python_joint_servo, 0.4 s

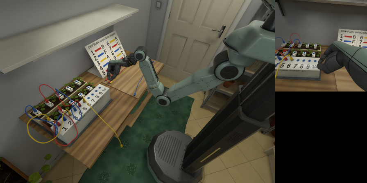R joints -6 29 121 9 -104 38, 665 143 1034, 14 49 -86, 96 -27 0, 0, tips 20 48 147, 23 64 149, 8 53 88, -13 48 79. Torso joints 569. Base. Camera 237 674 1613, 27 -64 -72, -88 -47 9
arm.servo_j([-0.108, 0.500, 2.117, 0.160, -1.812, 0.669])
arm.gripper.move(0.000)
arm.move_thumb(0.020, 0.048, 0.147)
arm.move_index(0.023, 0.064, 0.149)
arm.move_middle(0.008, 0.053, 0.088)
arm.move_ring(-0.013, 0.048, 0.079)
torso.move(0.569)
base.move(0.000, 0.000, 0.000)

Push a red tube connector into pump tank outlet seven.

arm.servo_j([0.140, 0.467, 2.163, 0.369, -1.866, 0.523])
arm.move_thumb(0.020, 0.045, 0.148)
arm.move_index(0.021, 0.068, 0.150)
arm.move_middle(0.008, 0.052, 0.090)
arm.move_ring(-0.013, 0.048, 0.080)
